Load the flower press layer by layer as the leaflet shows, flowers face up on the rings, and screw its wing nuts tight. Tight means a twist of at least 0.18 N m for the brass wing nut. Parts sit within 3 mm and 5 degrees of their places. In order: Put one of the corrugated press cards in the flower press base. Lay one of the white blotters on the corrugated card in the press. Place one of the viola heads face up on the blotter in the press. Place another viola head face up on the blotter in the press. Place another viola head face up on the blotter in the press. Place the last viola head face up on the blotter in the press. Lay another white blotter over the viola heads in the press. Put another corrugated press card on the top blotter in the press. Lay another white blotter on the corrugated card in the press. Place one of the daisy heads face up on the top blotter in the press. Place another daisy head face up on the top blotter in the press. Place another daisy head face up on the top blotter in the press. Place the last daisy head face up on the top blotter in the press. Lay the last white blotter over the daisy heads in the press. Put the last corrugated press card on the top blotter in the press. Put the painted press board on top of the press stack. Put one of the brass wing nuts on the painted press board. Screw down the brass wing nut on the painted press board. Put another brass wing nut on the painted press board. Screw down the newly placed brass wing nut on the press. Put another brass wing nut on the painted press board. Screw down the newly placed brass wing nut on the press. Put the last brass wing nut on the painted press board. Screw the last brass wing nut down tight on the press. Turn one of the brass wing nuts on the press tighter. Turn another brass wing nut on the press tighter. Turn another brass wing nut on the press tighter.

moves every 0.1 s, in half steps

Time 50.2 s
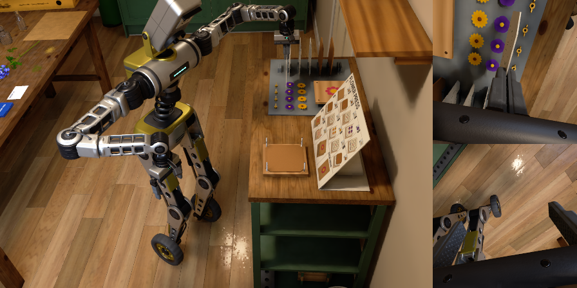C542 R433788511500600500440500420110e361725508 L563760673504600500401504514000e509723722

L497498390497500479500
L485500391495500472500
L478502393495498469500
L476504393496498468500
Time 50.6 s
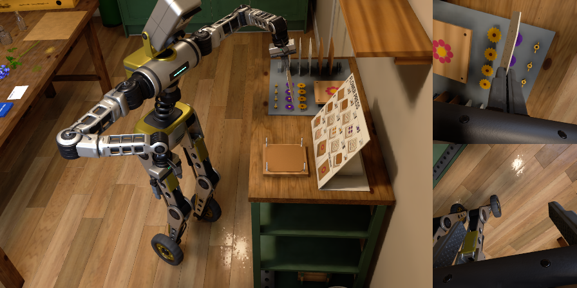C542 R433788511500600500440500420110e361725508 L559760649525597498404525513000e517723716

L474506394496500468500
L471510395495500469500
Re500502500 L470512396495500469500e556498427
L469514398495500469500e558498410
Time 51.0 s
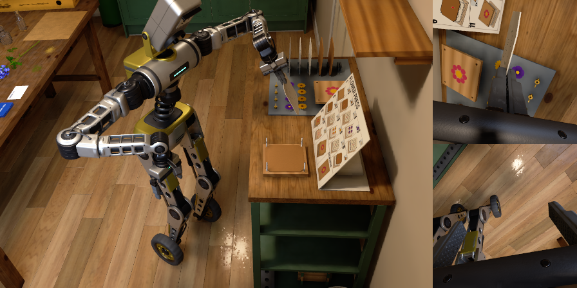C542 R433788511500600500440500420110e361725508 L553762626547588495413547512000e529724703

L468514399495498469500e558506394
L465518399495498469500e552510377
L465520399495500469500
L463520398495500469500
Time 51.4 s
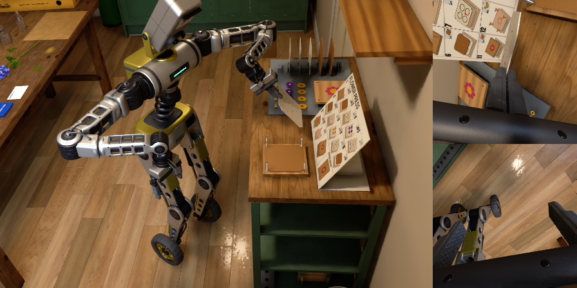C542 R433788511500600500440500420110e361725508 L546766604566575493426567509000e540725677

L462524400496500471500e513502351
L461526401496500471500e494474346
L462524402495500469500e477466344
L461526404495500469500e461470349
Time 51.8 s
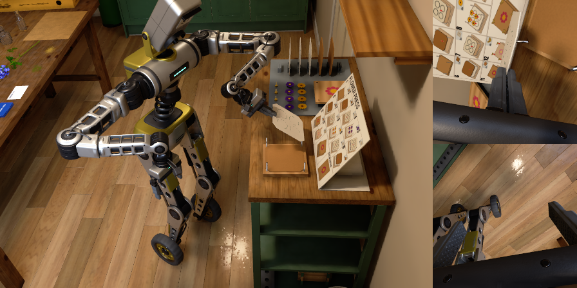C542 R433788511500600500440500420110e361725508 L538772583582557491443582506000e540723644

L461528404496500471500e441474350
L461528407498500472500e428478363
L468532426497500479500e432492395
L479536451497500485500e449516430
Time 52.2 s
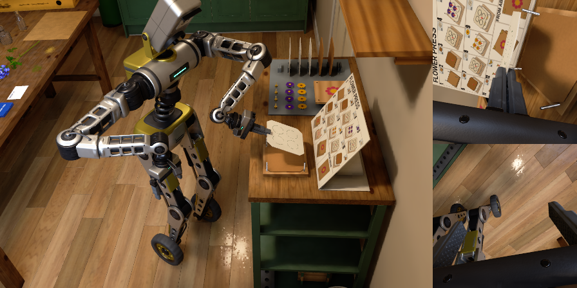C542 R433788510500600500440500420110e361725508 L532778566591541491459591504000e526719615

Re500496500 L489524475
hold
L498502499
hold
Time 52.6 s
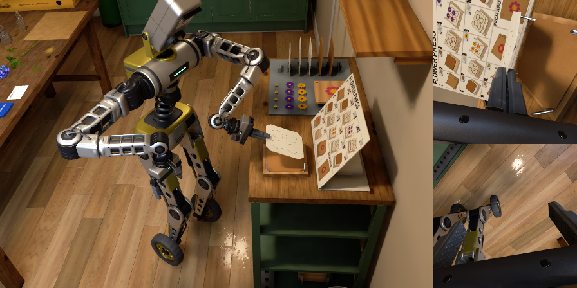C542 R433788511500600500440500420110e361725508 L530781563592538491462592504000e523722611

hold
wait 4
L504506501
L507514501498498499500
L506526500
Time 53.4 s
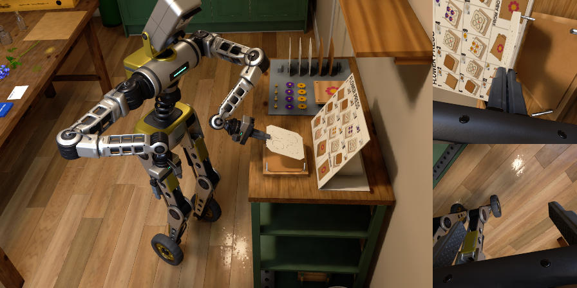C542 R433788511500600500440500420110e361725508 L531782563592538491462592503000e523723611

L501534498
L500540500
L502542501e492524494
L504536501e494520495
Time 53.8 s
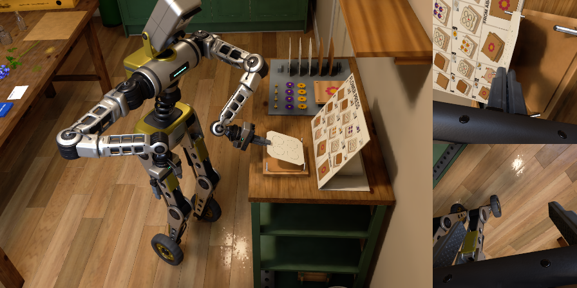C542 R433788511500600500440500420110e361725508 L531790563592538491462593503000e522728610

L506526500e495514496
L506520500
L506514500
L503508500
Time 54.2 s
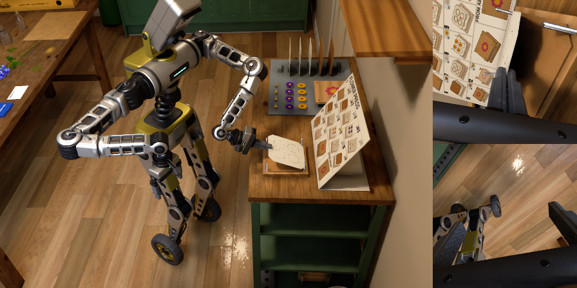C542 R433788511500600500440500420110e361725508 L533795563592538491462593503000e521731610

L501502498
hold
L500500500
L500500500500500500540
L500500500500500500540
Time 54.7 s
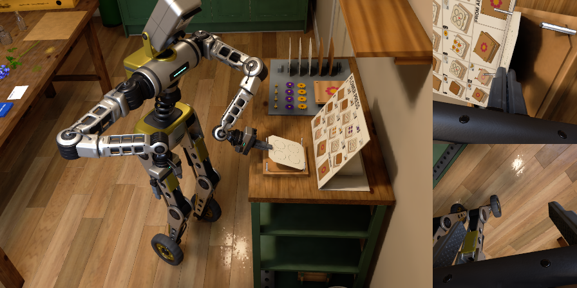C542 R433788511500600500440500420110e361725508 L533795563592538491462593503000e521731610

L500500500500500500540
L500500500500500500540
L500500500500500500540
L500500500501500498528
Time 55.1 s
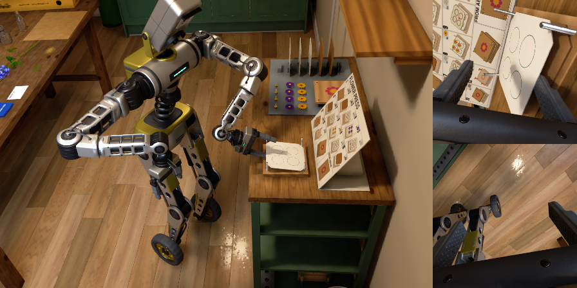C542 R433788511500600500440500420110e361725508 L533795563592538491462593503081e521731610

hold
hold
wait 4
L499500502
L490500502
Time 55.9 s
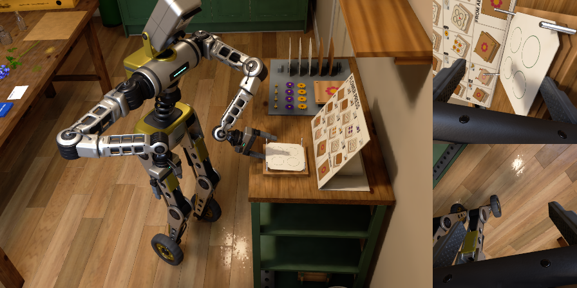C542 R433788511500600500440500420110e361725508 L533795563592537491463593503099e521731609

L483498501
L479498500
L482500503
L489500501
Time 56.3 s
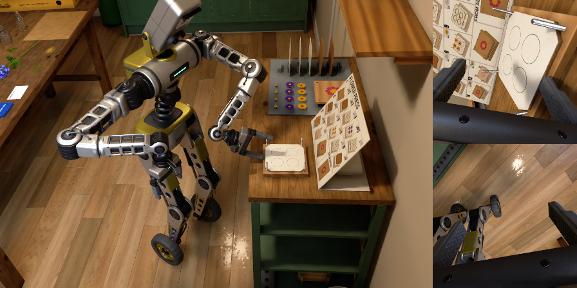C542 R433788511500600500440500420110e361725508 L529795563592537491463593504099e520732608

hold
L500500500
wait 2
L497468503497498503460
L495440512492496506460
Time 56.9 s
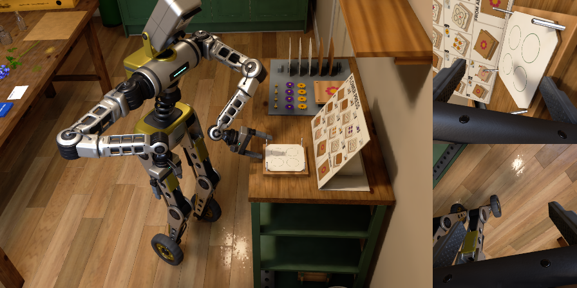C542 R433788511500600500440500420110e361725508 L528795563592538492462593503099e521731609

Re499500502 L509438539474486518460e540442542
L527456570459474530483e555428571
L540476589446466538500e567438604
L545496596443458543500e571472633
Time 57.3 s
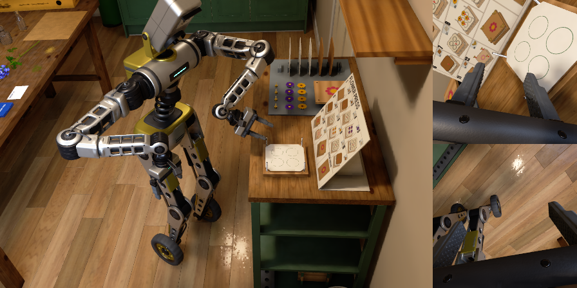C542 R433788511500600500440500420110e361725508 L533783576584553493447580471053e532718624

L545506598444452544500e562500652
L545510598448448543500e546510662
L545514598452446541500e527514669
L545516598455442541500e506526673
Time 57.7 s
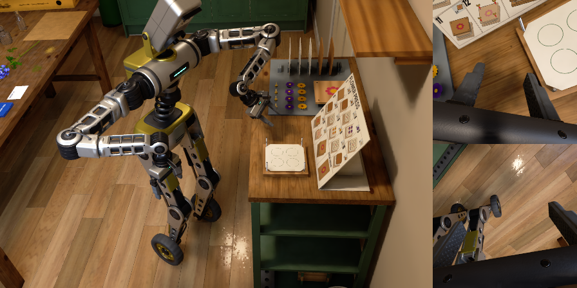C542 R433788511500600500440500420110e361725508 L542785598565576495448540425053e542719658

L542520599459438542500
L543520597465436541500
L543522597471434541500
L541526597475432539500
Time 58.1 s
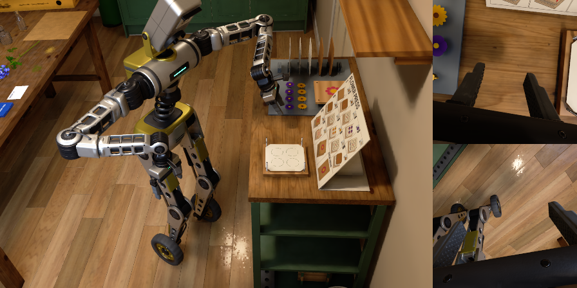C542 R433788511500600500440500420110e361725508 L551789619540591498484505401053e536724690

L542530596479430537500
L540530595485430537500
L540534595490430536500
L537536589494434535500
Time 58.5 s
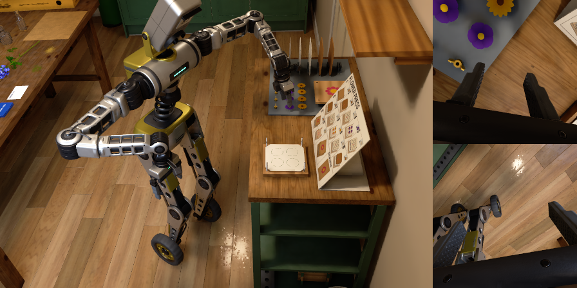C542 R433788511500600500440500420110e361725508 L560796640514599500537495407053e527726705

L528542566496450526500
L516544540500468516500
L509530518501486508500
hold
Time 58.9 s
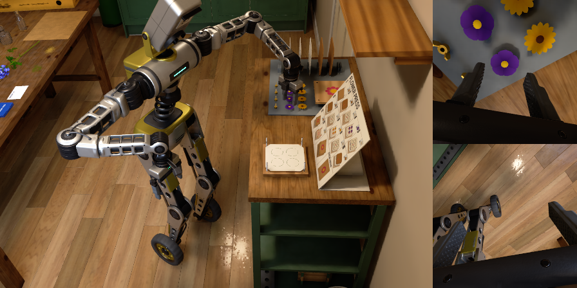C542 R433788511500600500440500420110e361725508 L564804650499600500561500420053e526727707

L499502502501500498500
hold
L500500500
hold
hold
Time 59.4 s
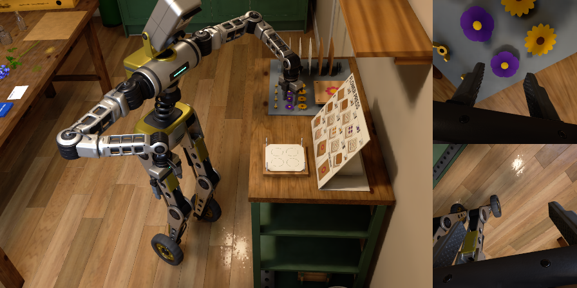C542 R433788511500600500440500420110e361725508 L564804650500600500561500420053e526727707

hold
L501498498
hold
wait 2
L499516502
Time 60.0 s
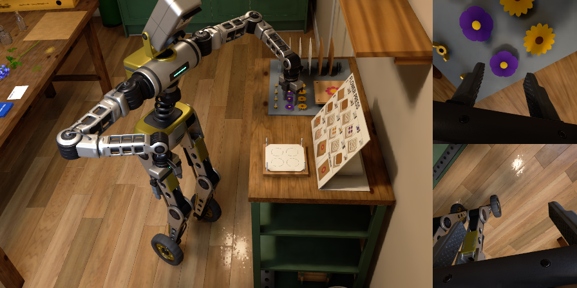C542 R433788511500600500440500420110e361725508 L564804650500600500561500420053e526727706

L497530503
L499532502e506502492
L502526501e506498492
L500516500
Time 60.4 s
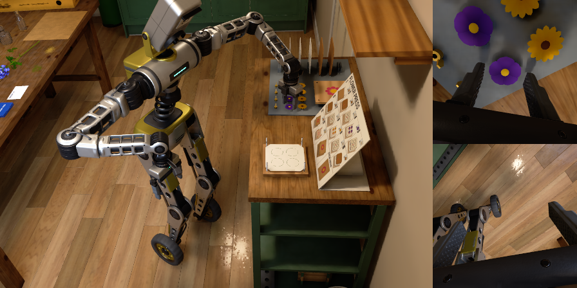C542 R433788511500600500440500420110e361725508 L564810650500600501561500420053e527728705

hold
L500500500
hold
L500498500500500500486
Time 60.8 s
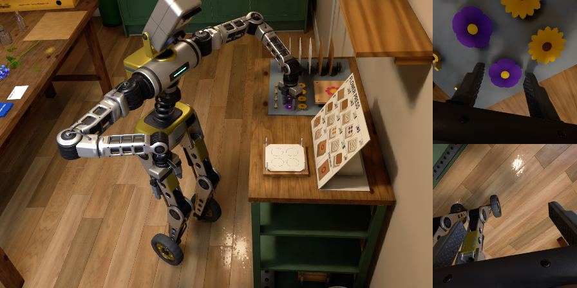C542 R433788511500600500440500420110e361725508 L564811650500600500561500420051e527728705

hold
L500500500
hold
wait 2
L500470497
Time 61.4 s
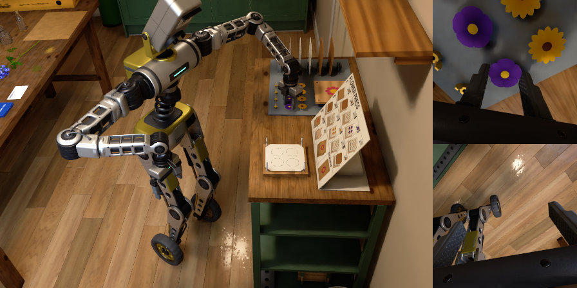C542 R433788511500600500440500420110e361725508 L564810650500600501561501420040e527728705

L499440492
L497428469
L493434444
L490458418
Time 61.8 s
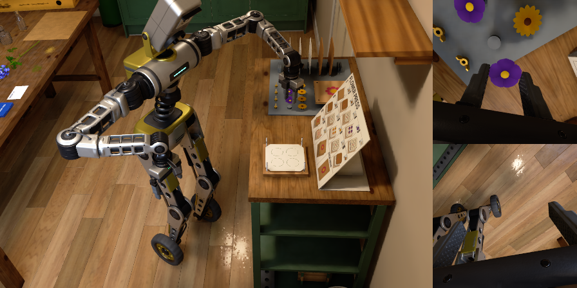C542 R433788511500600500440500420110e361725508 L563796641500600500561500420040e528726704

L489484402500498500500
L489496396e544496420
L487498395500498500500e538494415
L487496395e533496412
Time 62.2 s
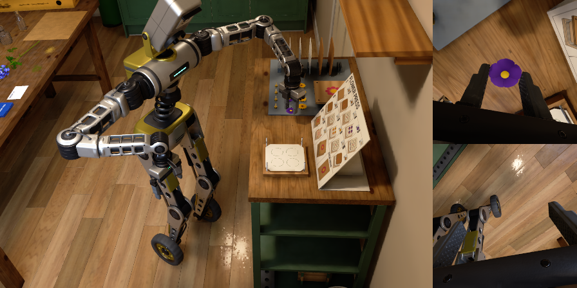C542 R433788511500600500440500420110e361725508 L561795622500600501562500421040e537725688

L487496395e527498410
L487496395500498500500e521500407
L487496395e513502404
L489496396e508502404
